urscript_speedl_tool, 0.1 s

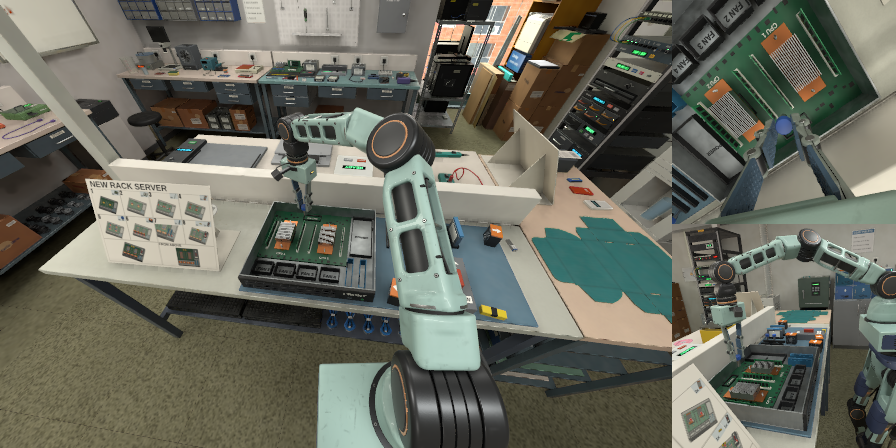R -116 549 610, 0 100 0, -87 0 50, 23. Base. Head -1 47. Camera 697, 0 73 68, 100 0 0

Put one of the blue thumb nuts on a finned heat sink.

speedl(in_tool([0.035, 0.178, 0.055, 0.02, -0.03, -0.56]), a=5)
rq_move(233)
set_base([0.000, 0.000, 0.00])
set_head([0.00, 0.00])
